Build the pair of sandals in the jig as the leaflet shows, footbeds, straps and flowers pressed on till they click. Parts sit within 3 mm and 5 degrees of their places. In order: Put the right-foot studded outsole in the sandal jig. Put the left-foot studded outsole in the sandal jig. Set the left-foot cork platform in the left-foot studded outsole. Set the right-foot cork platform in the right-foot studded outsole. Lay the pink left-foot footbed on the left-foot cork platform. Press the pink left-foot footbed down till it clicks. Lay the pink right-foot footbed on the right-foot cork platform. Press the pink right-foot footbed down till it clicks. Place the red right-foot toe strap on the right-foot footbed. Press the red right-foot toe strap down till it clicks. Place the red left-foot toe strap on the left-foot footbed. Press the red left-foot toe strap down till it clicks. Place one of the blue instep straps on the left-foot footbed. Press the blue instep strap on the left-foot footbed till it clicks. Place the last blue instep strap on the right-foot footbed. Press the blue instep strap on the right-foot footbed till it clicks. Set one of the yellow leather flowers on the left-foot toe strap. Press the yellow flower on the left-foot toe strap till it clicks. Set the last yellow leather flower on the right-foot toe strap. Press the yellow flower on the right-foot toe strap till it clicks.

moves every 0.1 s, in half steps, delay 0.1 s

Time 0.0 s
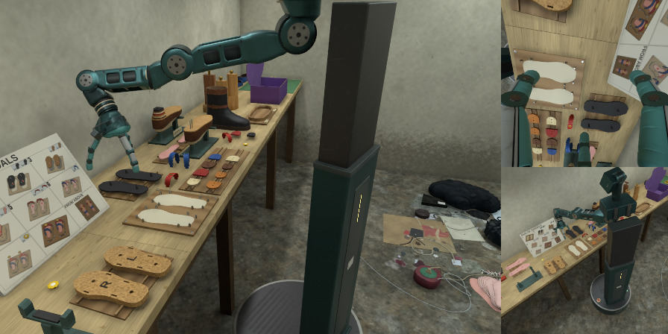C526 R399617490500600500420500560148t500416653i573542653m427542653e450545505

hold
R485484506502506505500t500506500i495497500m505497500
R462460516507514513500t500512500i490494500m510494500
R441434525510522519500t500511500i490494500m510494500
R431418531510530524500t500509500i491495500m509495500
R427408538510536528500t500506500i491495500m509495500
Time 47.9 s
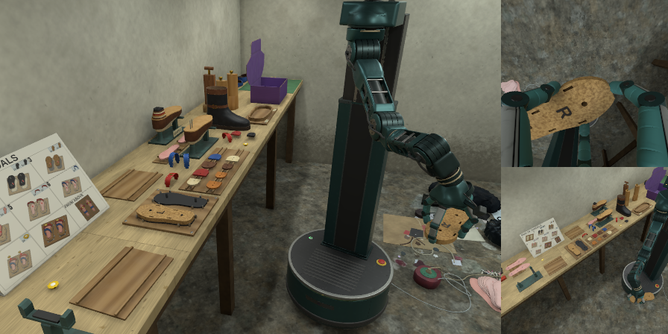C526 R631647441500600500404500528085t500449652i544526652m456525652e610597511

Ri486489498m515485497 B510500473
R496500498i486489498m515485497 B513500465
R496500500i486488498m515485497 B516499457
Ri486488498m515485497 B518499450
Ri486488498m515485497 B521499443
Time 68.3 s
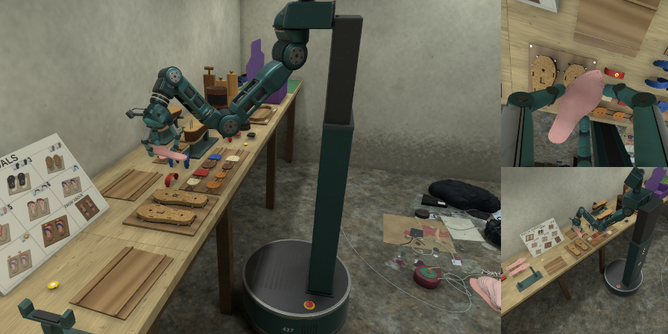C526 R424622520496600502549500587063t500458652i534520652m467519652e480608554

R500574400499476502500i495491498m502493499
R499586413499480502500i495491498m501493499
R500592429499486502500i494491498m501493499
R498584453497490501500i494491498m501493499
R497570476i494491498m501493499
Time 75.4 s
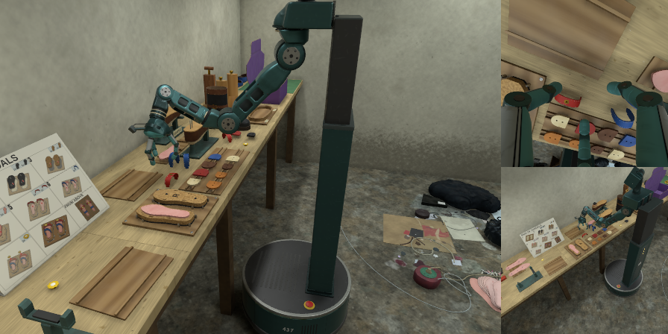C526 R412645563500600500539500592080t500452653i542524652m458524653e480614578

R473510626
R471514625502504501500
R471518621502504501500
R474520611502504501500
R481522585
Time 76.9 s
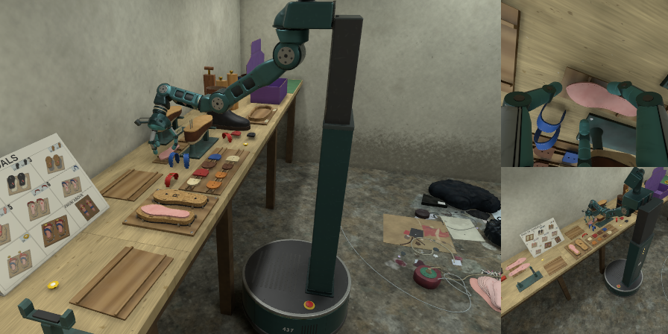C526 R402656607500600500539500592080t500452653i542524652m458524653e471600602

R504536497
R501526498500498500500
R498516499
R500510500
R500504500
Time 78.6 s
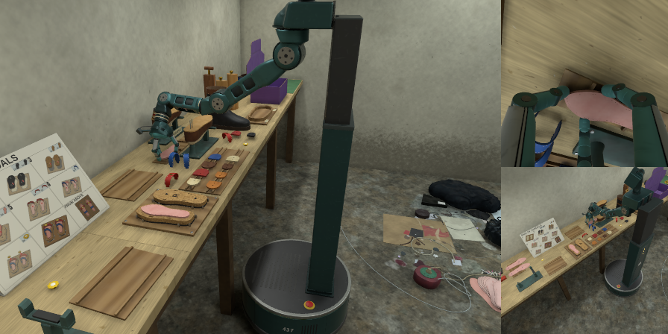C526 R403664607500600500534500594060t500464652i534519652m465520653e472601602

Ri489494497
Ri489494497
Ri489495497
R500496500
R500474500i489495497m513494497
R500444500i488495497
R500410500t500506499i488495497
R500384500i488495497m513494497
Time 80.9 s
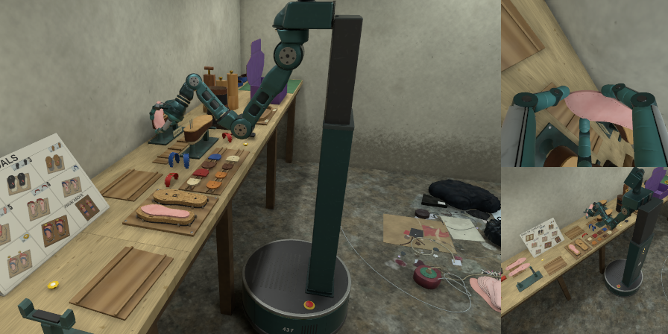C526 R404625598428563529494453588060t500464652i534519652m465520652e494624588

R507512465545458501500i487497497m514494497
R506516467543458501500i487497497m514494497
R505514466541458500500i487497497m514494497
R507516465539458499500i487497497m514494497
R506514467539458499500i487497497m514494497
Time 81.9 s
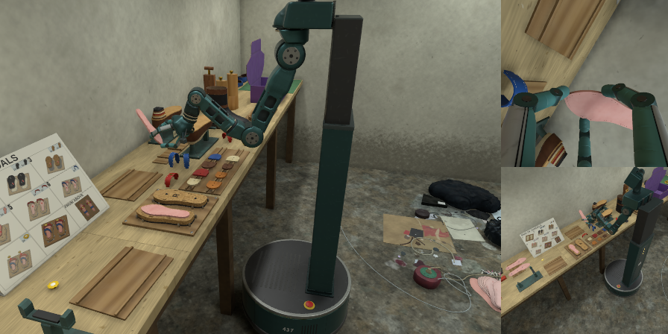C526 R407633579412548505452412504060t500464652i534519652m465520652e503629579

R506516464536456492500i487498497m513495497
R504516463536456492500i487498497m513495497
R505518462537456490500i487498497m513495497
R505518462536456488500i487498497m513495497
R506518460537456486500i487498497m514495497
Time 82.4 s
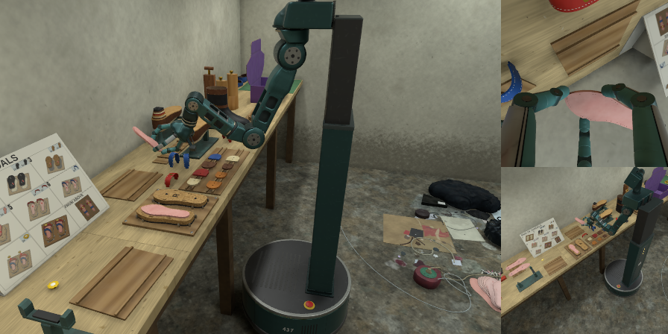C526 R409638569418556487455423454060t500464652i534519652m465520652e503629575

R505520457536454483500i487498497m514495497
R503520456537454482500i487498497m514495497
R504520454537454477500i486498497m514495497
R506520451537454474500i486498497m514495497
R505522448536454472500i486498497m514495497
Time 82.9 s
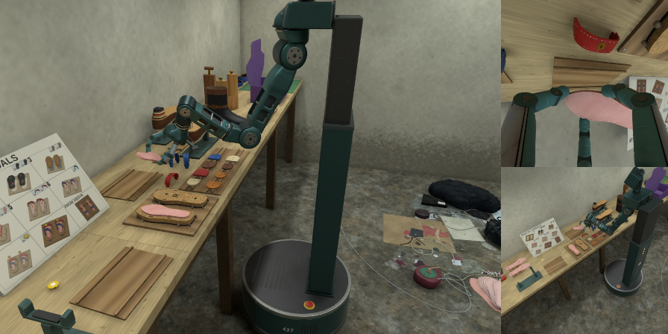C526 R411644557438575478474453416060t500464652i534519652m465520652e498625569

R504524446536456467500i487498497m514495496
R504524446536460463500i487498497m514495496
R504524443534464459500i487498497m514495496
R503518449525472461500i486498497m514495497
R504512463519484469500i487498497m514496497
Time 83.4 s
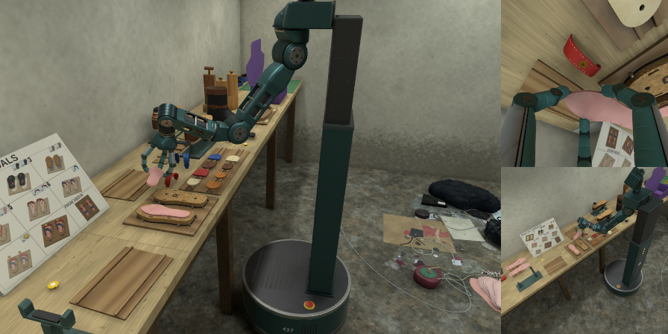C526 R413652542474596489502489401060t500464652i534519652m465520652e486615556

R504508480511492479500i487498497m514496497
Rt500505499i487498497m514495497
Ri487498497m514495497
Ri487498497m514496497
R500500500i487498497m514495497
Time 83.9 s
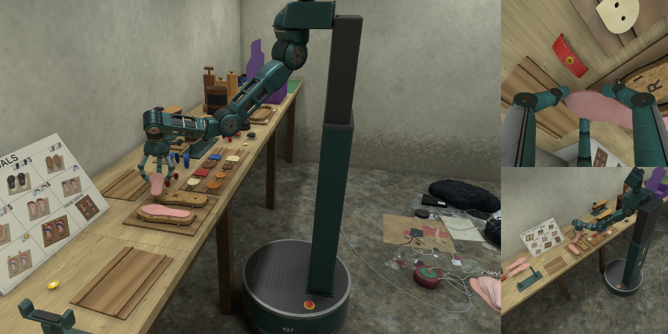C526 R414653537491600497510498400060t500464652i534519652m465520652e479606550

R500496500i487498497m514495497
R500484500i487498497m514496496e500484500
R500468500i487498497m515496496e500466500
R500454500i487498497m515496496e498456499
R502446501i487498497m514496497e498456499
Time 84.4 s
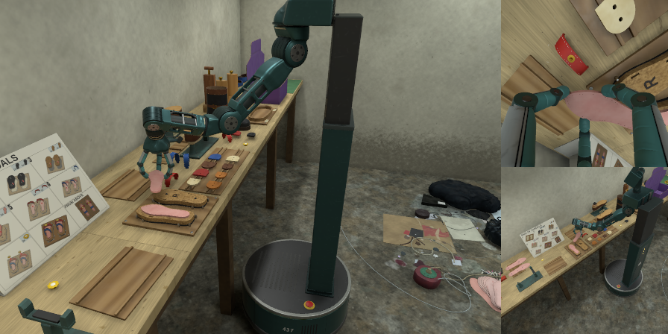C526 R414650537491600497510498400060t500464652i534519652m465520652e479603550

R500450500i487498497m514496497e498456499
R500458500i487498497m514496497e500458500
R500462500i487498497m514496497e500458500
R500460500i487498497m514496497e500458500
R500458500i487498497m514496497e500458500
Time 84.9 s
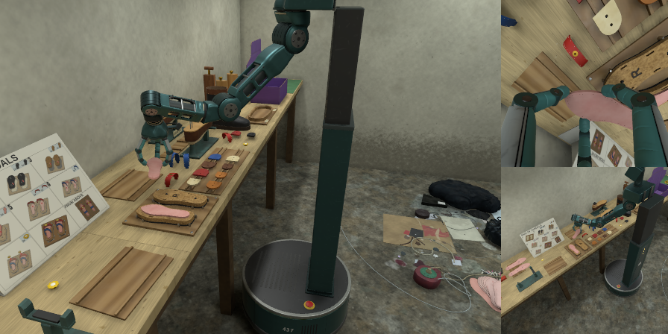C526 R414637537491600497510498400060t500464652i534519652m465520652e479591550

R500460500i487498497m514496497e500458500
R500472500i487498497m514496497e502462501
R500488500i487498497m515496497
Rt500504499i487498497m515496497
Ri487498497m515496497
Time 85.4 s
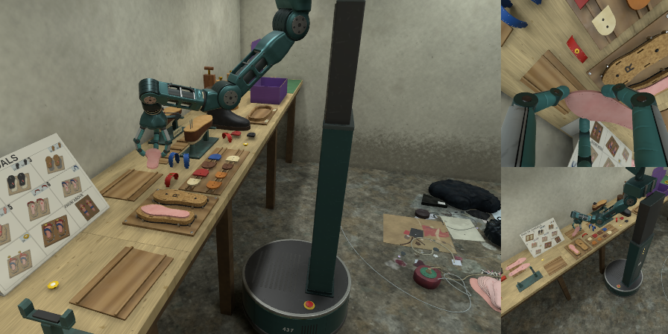C526 R414628537491599497509498400060t500464652i534519652m465520652e479581550

Ri487498497m515496496
Ri487498497m515496496
R503500499500498500500i487498497m515496496
R508508489502490501500i487498497m514497497
R516516475503480499500i487497497m514497497
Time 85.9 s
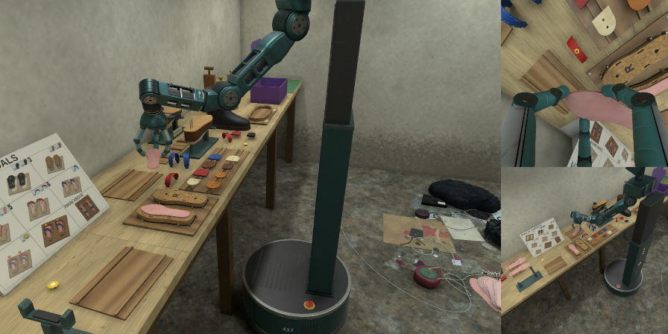C526 R414629536491600497511498401060t500464652i534519652m465520652e480581550

R520524463505464498500i487497497m514497497
R523528458507448499500i487497497m514497497
R524530461507438499500i487497497m514497497
R524530465507436499500i487497497m515497497
R521534466505438498500i487497497m515497497
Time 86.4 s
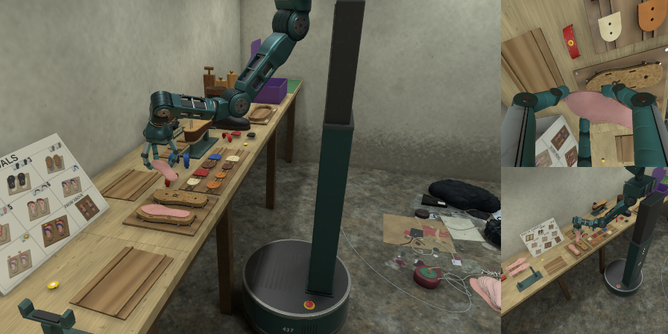C526 R420636526493600499553503415060t500464652i534519652m465520652e487587548

R520538468505438498500i487497497m515497497
R518544471505440498500i487497497m515497497
R517552473505444498500i487497497m515497497
R513552480504460497500i487497497m515497496
R507544488501478498500i487497497m515497496
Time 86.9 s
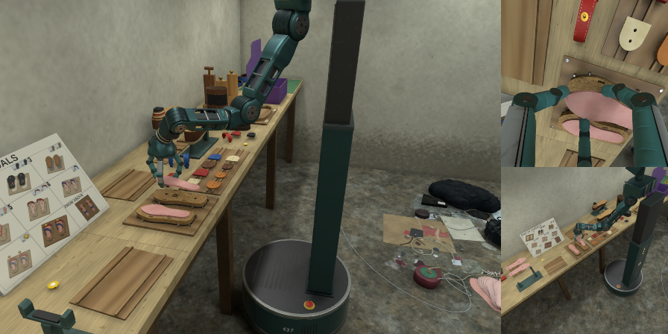C526 R425648518495600502590505456060t500464652i534519652m465520652e496594549

R503526495500490500500i487497497m515497496
R501508498i487497497m515497497
Ri487497497m515497497
Ri487497497m515497497
R500500500i487497497m515497497
R498508499i487497497m515497497
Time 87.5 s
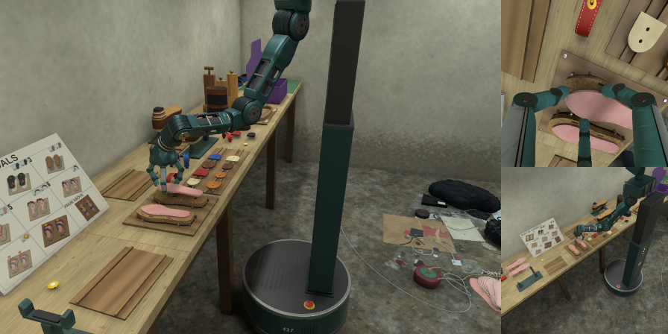C526 R426653517495600502593505463060t500464652i534519652m465520652e498595549

R496516498501500498500i487497497m515497497
R498516499i487497497m515497497
R500514500i487497497m515497497
Ri487497497m515497497
R500502500i487497497m515497497
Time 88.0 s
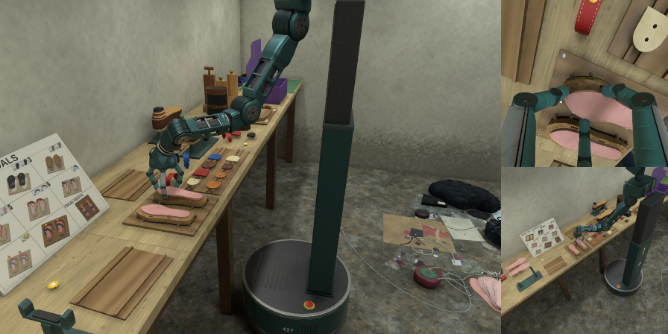C526 R426657517496600502593505463060t500464652i534519652m465520652e497594549

R500500500i487497497m515497497
Ri487497497m515497497
Rt500503499i489498497m512497497
Rt500501499i496499499m505499499
Rt500499500i501500500m499500500
Rt500499500
Rt500498500i501501500m499501500
Rt500498500i502501500m498501500
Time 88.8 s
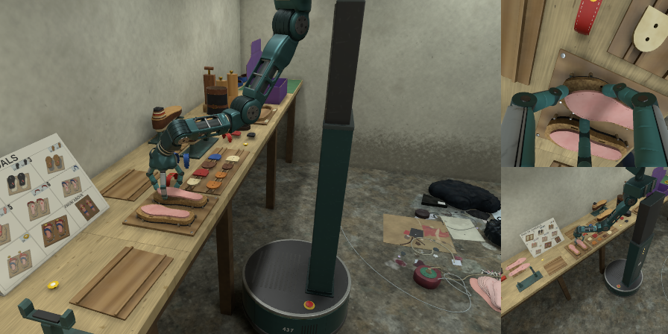C526 R426657517496600502593505463063t500463652i535520652m463521652e497594549

Rt500495500i504502500m496502500
Rt500494500
Ri502501500m499501500
Rm501499500
hold
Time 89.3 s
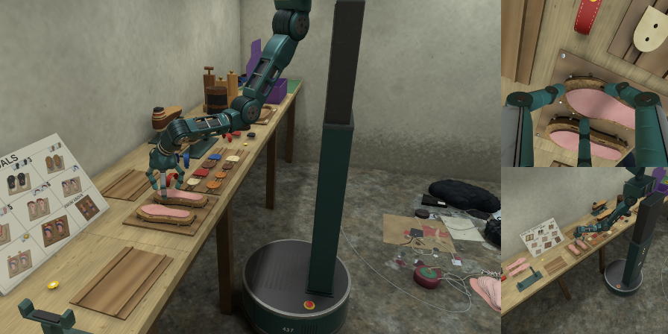C526 R426657517496600502593505463073t500456652i539522652m460523652e497594549

R500494500
R500488500
R500488500
R500490500t500502500i498499500m502499500
R503494499t500507500i494496500m507496500
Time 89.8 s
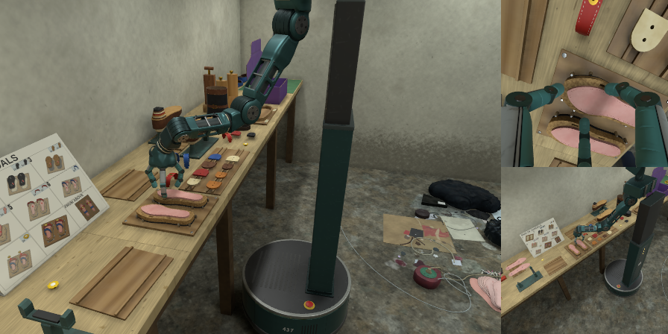C526 R426655517496600502593505463072t500456652i538522652m461522652e497594549

R505498498t500511500i490494500m510494500
R511500497t500511500i490494500m510494500
R516500495499500497500t500511500i490494500m510494500
R521500495t500511500i490494500m510494500
R522500494499500497500t500511500i490494500m510494500
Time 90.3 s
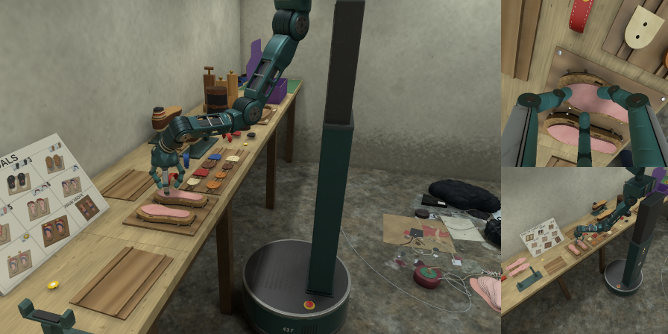C526 R429654516497600502593504463043t500471652i526515652m474515652e498595549

R522500494497500496500t500511500i490494500m510494500
R523502495t500502500i497498499m504498499
R521502495499500497500t500500501i499500500m501499500
R519502494499500497500t500500501i499500500m501500500
R514504496t500505498i495497498m505497498
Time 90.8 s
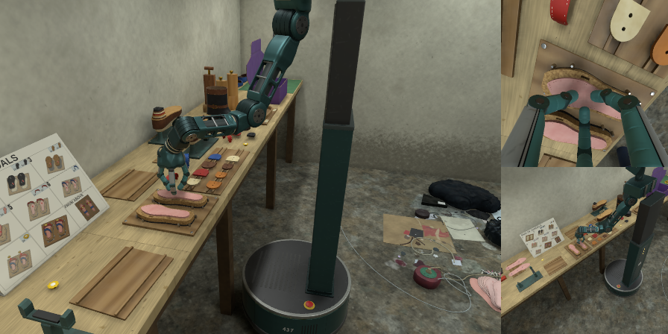C526 R435654514499600501593501463023t500479653i517510652m483510652e502597550

R508506498498500499500t500503499i499500500m501499500
R504510500i499500500m501500500
R502516501t500503499i497498499m503498499
R502520501t500499501i501501501m499500501
R504524502t500502500i497498499m503498499
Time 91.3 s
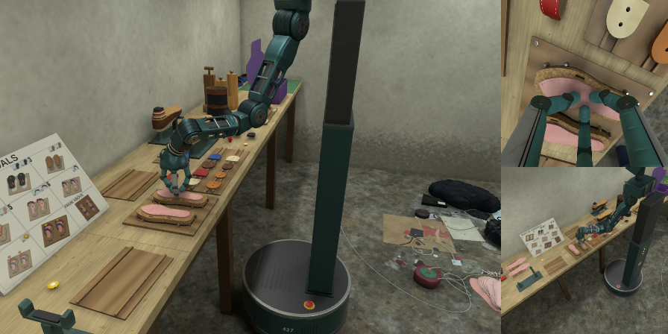C526 R436656514499600500593501463015t500484651i514508651m487508651e503598550

R504530502t500504498i494497497m506496497
R504536502t500507497i491495496m509495496
R506534501
Rt500503500
hold
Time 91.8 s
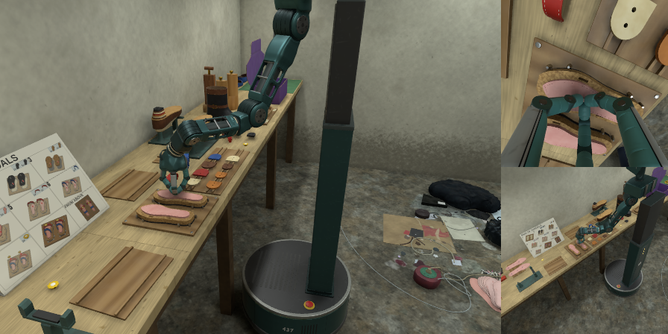C526 R435658514497600500593502462001t500489648i507504648m493504648e503598550

hold
R512530499
R512520499t500500501i499500500m501499500
R512500499t500496503i503502502m496502502
R507472508501498494500t500492504i509505504m491505504
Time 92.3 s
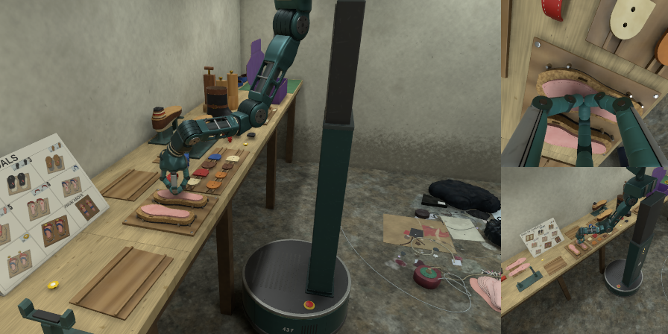C526 R436657514498600500593502462002t500489648i508504648m493504648e503598550

R491440525499496497500t500491504i510506504m489506504
R476428548498494499500t500492502i509505503m490506503
R464442574500490500500t500490500i510506501m489506501
R454460589501488498500t500487500i513507500m487507500
R449476590501488498500t500484500i515509500m485508500
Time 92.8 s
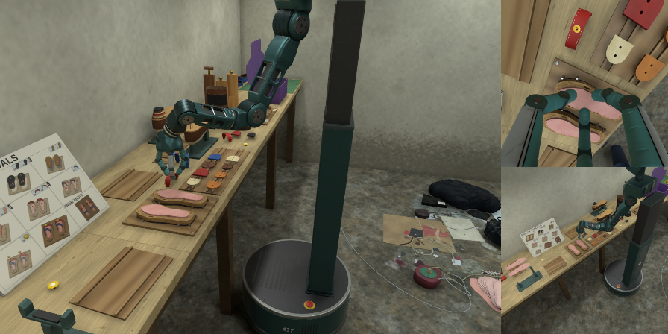C526 R431643526500600500595500468032t500475652i521512652m479512652e502599555

R450488589500490500500t500483500i516509500m484509500
R452502588500490500500t500482500i516509500m484509500
R462512575500492500500t500482500i516509500m484509500
R474518552501496503500t500488500
R485518528501498503500
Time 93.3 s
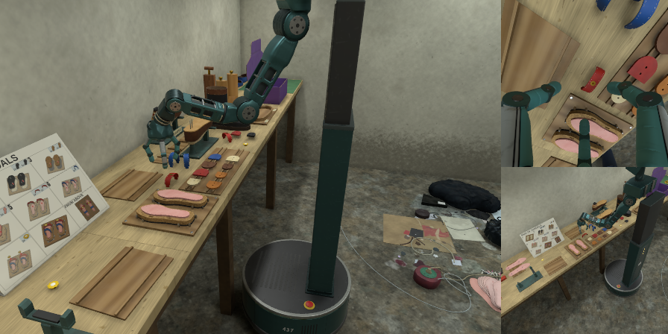C526 R418643549501600499597499477086t500447653i544526653m456526653e496599565

R495512509
hold
hold
hold
R504518502
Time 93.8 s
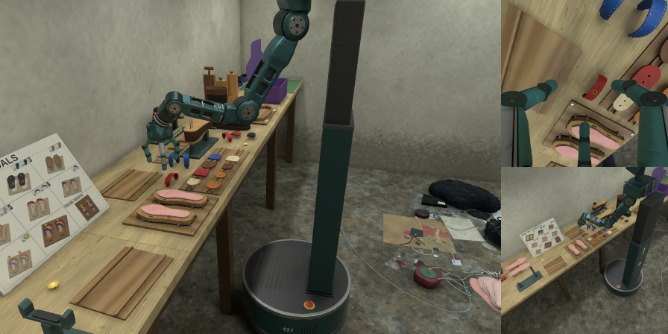C526 R417645551500600500597500478094t500444652i548528652m452528653e496599567

R505538503
R504558502500502500500
R503568499
R503556499
R500536500500500500500
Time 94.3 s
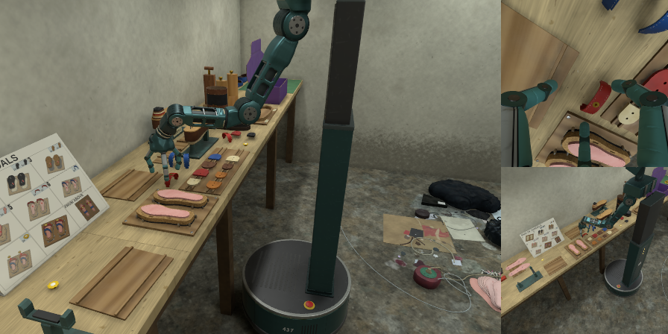C526 R418658551500600500597500477094t500444652i548528652m452528653e498600567

R500522500
R500512500
R500506500
hold
hold
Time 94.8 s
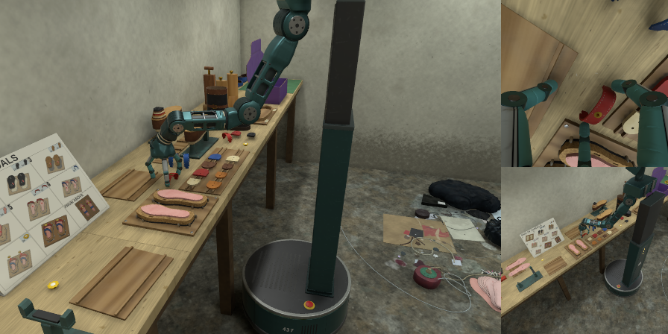C526 R418662551500600500597500477094t500444652i548528652m452528653e498600567

Rt500503500i498499500m502499500
Rt500508500i493496500m507496500
Rt500512500i490494500m510494500
Rt500512500i490494500m510494500
Rt500512500i490494500m510494500
Rt500500499i497498499m503498499
Rt500501499i491495498m509495498
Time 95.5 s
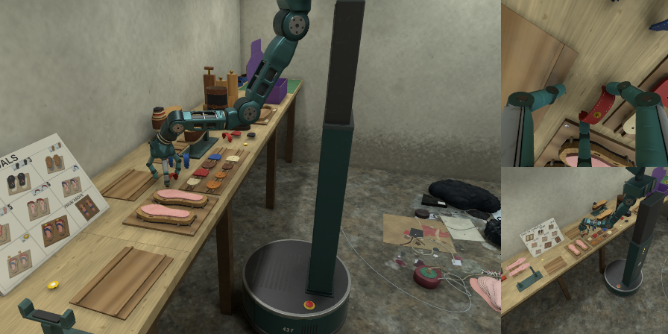C526 R418662551500600500597500477073t500459653i541524653m459523653e498600567

Rt500505498i485491496m515491496
Rt500509498i482490496m518490496
hold
hold
hold
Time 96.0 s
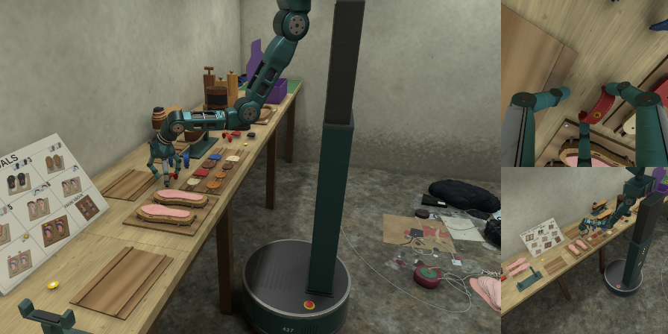C526 R418662551500600500597500477067t500467650i540523652m460523652e498600567

hold
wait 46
R501478498
R503456490
R508444459500504500500
R514444428500508500500
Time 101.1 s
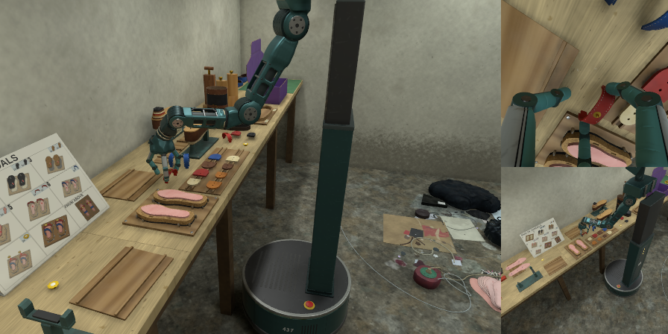C526 R418656549500600500597500476066t500467650i540523652m460523652e498600567

R517456409501510498500
R520472400501510498500
R519490399501510498500
R517504409500510500500
R512516436500506500500
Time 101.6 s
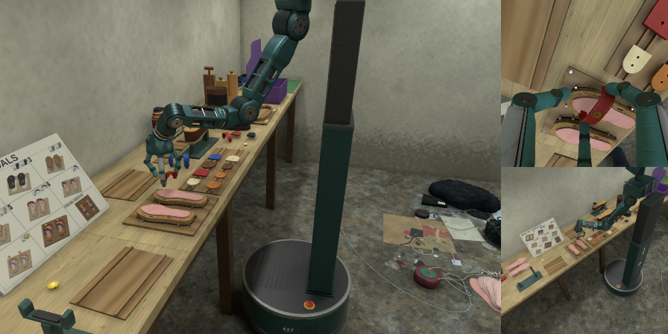C526 R423648524500600500595500467066t500467650i540523652m460523652e496596554

R508522464
R503516486
hold
hold
R502500501500502500500
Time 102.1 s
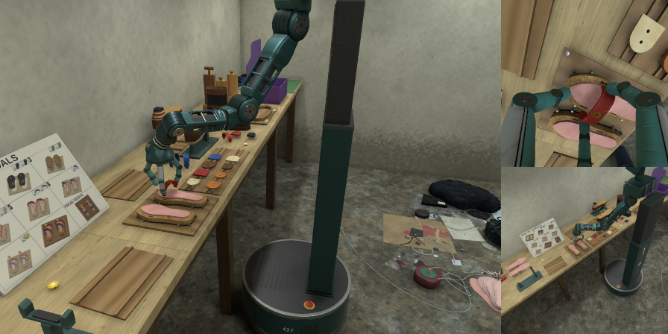C526 R425652516501600500594500466066t500467650i540523652m460523652e495593549

hold
R500500500
hold
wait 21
R500502500
R500506500
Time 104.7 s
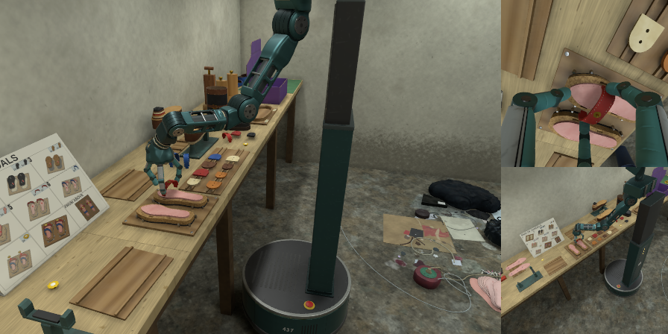C526 R425652516501600501594500465066t500467650i540523652m460523652e494593549

R500510500
R500512500502498501500
R500510500
R501510498
R500512500
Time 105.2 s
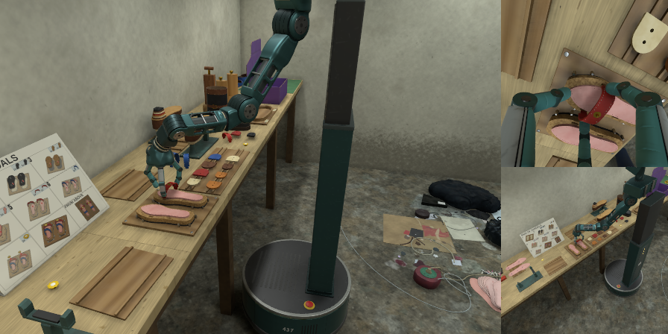C526 R425654516500600501594500466066t500467650i540523652m460523652e495593548

R500510500
R499510502
R500510500
hold
hold
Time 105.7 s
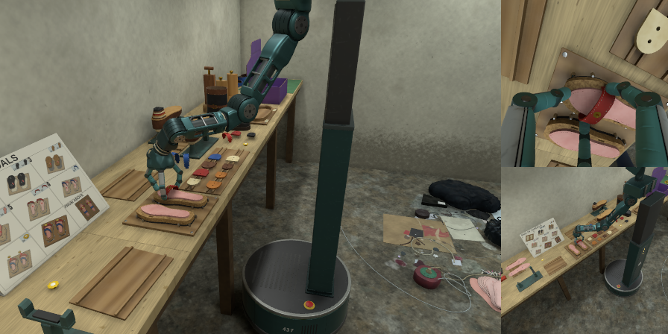C526 R425657516500600501594500466066t500467650i540523652m460523652e494592548

R500500500
hold
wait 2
Rt500498501i485491497m515491497
Rt500491502i493496499m506496499
Rt500483502i503502500m497502500
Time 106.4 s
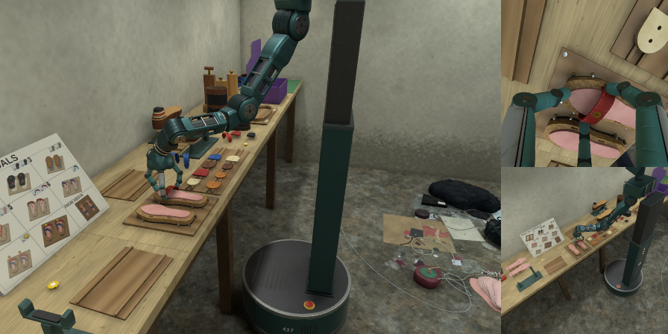C526 R425657516500600501594500466067t500467650i540523652m460523652e494592548

Rt500482501i506503500m494504500
Rt500488501i506504500m493504500
Rm495503500
Ri502501500m498501500
hold
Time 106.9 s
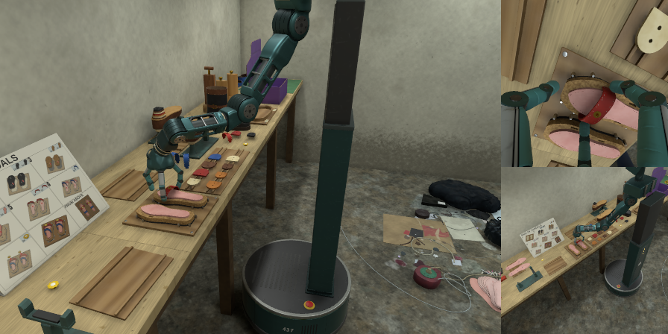C526 R425657516500600501594500466090t500447653i546527652m454527652e494592548

R499496502
R499488502
R500480500
R500472500
R500470500t500505500i495497500m505497500
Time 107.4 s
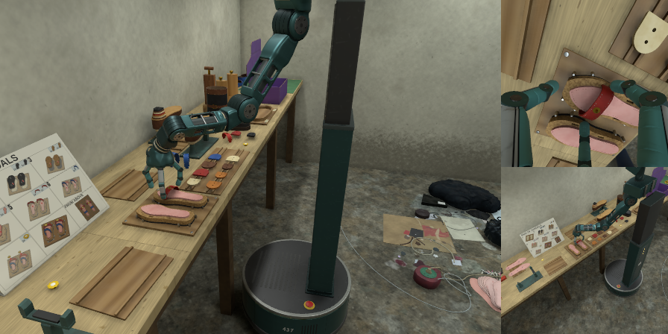C526 R425654516500600501594500466091t500446653i547527652m453527652e494593548

R502474501t500511500i490494500m510494500
R501482498t500512500i490494500m510494500
R501492498t500512500i490494500m510494500
Rt500513500i490494500m510494500
R503500499t500513500i490494500m510494500
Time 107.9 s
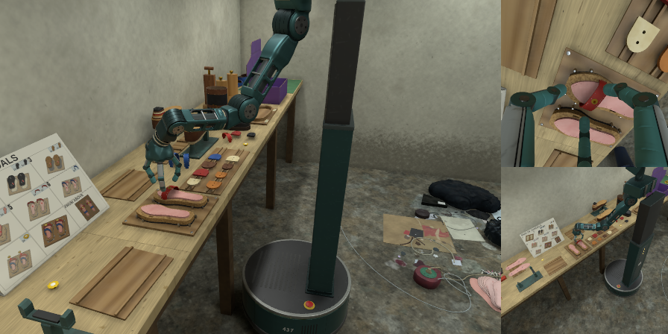C526 R425649516500600501594500466063t500461653i535520652m465520653e495593548

R505500498t500513500i490494500m510494500
R505500498t500513500i490494500m510494500
R505500498497500501500t500513500i490494500m511494500
R505500498t500506500i489494500m511494500
R505502498t500502499i498499499m502499499
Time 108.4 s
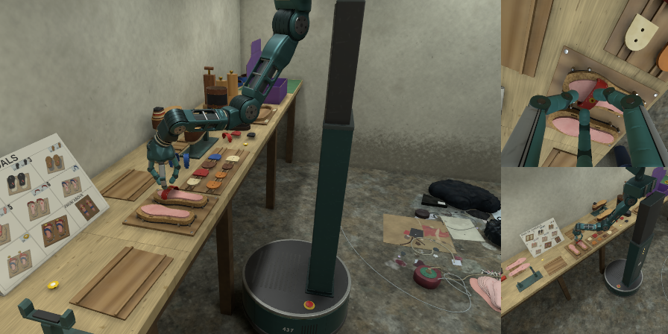C526 R426649516500600500594500466026t500482653i520512653m480511653e496593549

R505502498t500507497i494496497m506497497
R505502498t500502500i498499500m502499500
R505502498t500502499i497498499m504498499
Rt500505497i492495496m508495496
R503504499t500511494i485492492m515492492
